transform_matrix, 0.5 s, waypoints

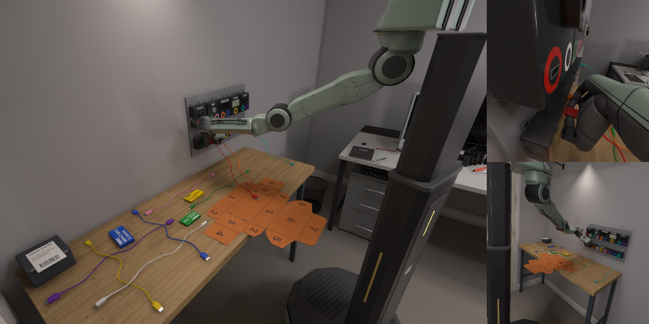R 786 337 170, 52 5 -85, 30 -95 12, 6, tips 18 40 127, 24 75 131, 8 54 75, -14 51 67. Base. Camera -363 880 689, 74 -50 -45, -56 -83 0
matrix: 0.800 0.297 0.521 0.786 0.318 -0.947 0.053 0.337 0.509 0.123 -0.852 0.170; gripper: 0.006; thumb: 0.018 0.040 0.127; index: 0.024 0.075 0.131; middle: 0.008 0.054 0.075; ring: -0.014 0.051 0.067
base: 0.000 0.000 0.000

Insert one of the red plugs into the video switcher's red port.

matrix: 0.825 0.321 0.466 0.761 0.316 -0.944 0.090 0.328 0.469 0.073 -0.880 0.181; gripper: 0.010; thumb: 0.019 0.037 0.126; index: 0.024 0.077 0.130; middle: 0.008 0.054 0.076; ring: -0.014 0.050 0.068
base: 0.000 0.000 -0.001
